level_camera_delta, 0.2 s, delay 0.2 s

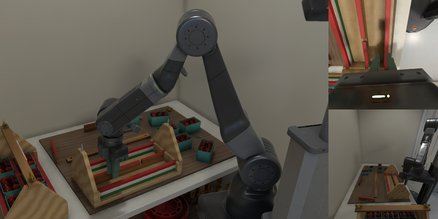R -133 728 959, 0 100 -1, 65 0 -76, 21. Base. Camera 834, 2 45 89, 100 -5 0

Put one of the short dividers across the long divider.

R449474540500467500500
